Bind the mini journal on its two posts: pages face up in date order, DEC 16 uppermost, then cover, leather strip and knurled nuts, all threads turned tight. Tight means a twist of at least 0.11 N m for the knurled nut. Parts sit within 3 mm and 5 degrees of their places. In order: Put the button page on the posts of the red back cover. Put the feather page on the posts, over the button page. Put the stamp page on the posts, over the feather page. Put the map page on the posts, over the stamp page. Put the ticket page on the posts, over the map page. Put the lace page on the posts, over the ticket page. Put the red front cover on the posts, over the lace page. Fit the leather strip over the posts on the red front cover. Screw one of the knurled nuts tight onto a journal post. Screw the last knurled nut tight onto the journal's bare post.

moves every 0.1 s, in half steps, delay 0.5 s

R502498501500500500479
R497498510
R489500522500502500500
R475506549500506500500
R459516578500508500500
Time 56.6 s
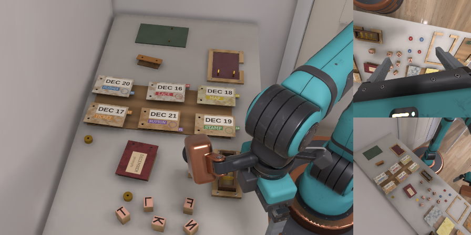C547 R540671354500600500531500405110

R444528604499512502500
R436540621499514502500
R432550628500514500500
R429556628502514501500
R428556630502514501500
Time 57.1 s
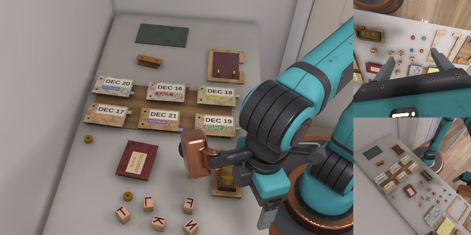C547 R537672358500600500529500404089

R428556630502514501500
R429556631502514501500
R429558631502514501500
R428556630502514501500
R428556630502514501500
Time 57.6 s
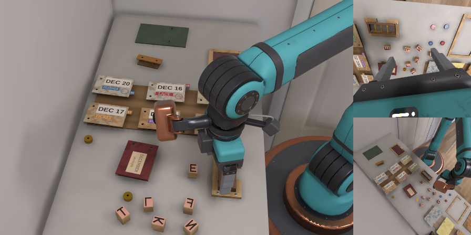C547 R523682382501600499520499402089

R428556630502514501500
R428558630503516503500
R429558631502516501500
R428558630502514501500
R430556627502514501500
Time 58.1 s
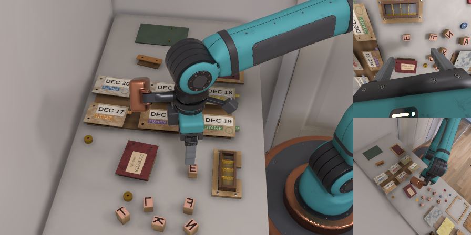C547 R508694409501600499510499400089

R433552621502512501500
R444544602502512501500
R457532576
R474520546
R489508522504502501500
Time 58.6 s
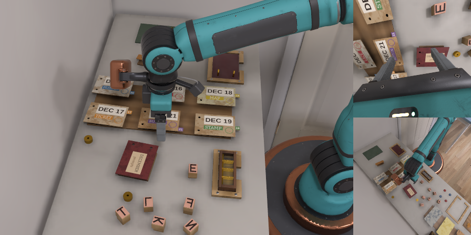C547 R493706436500600499499499400089

hold
hold
R501498498500500500500
hold
hold
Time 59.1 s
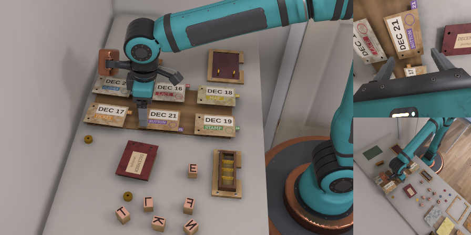C547 R483714453500600499493499400089

R499510502
R497522503
R497534503
R500536503
R502530501
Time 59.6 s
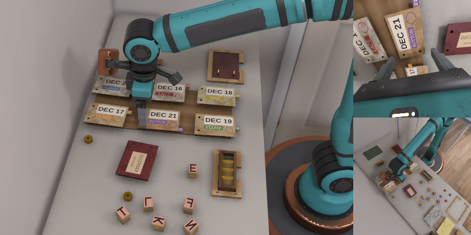C547 R483714454500600500492500400089

R503520500
R501510498
hold
hold
hold
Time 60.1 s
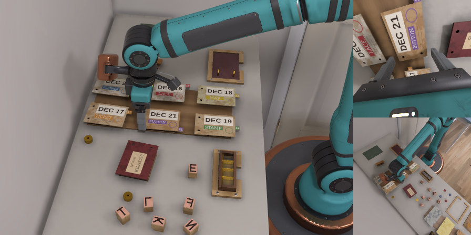C547 R482720454500600500492500400089

hold
hold
R503496500
R504494498
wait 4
R502498501500502500481
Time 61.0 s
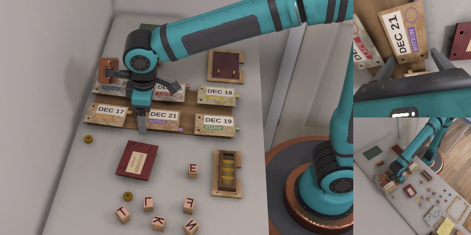C547 R482722454500600500492500400089

hold
hold
hold
R506486502500496500500
R512468507500492500500
R532448527499478502490
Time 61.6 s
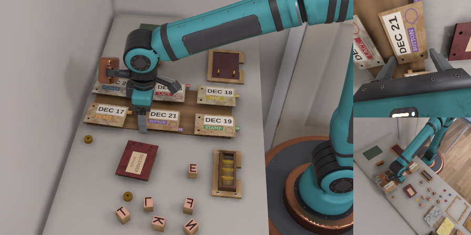C547 R482722454500600500492500400075

R560438553500458503500
R588444582502436501500
R608464601502420501500
R619484610501412498500
R624496614501410498500
R627498616501408498500
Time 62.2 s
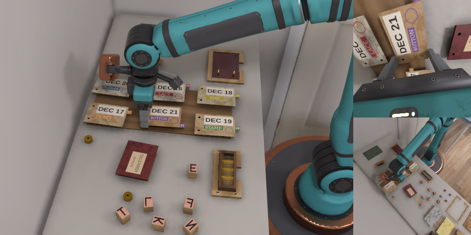C547 R484718456500600500496500400076

R626500618501408498500
R626500618501408498500
R626500618501408498500
R622506613503410500500
R613520605503418500500
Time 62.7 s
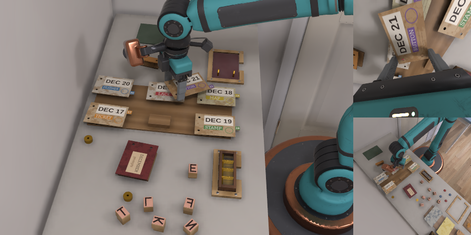C547 R504711475499600499548500412075

R591530584503434500500
R562536557501456498500
R534528531501476498500
R515518513
R505506504501496498500
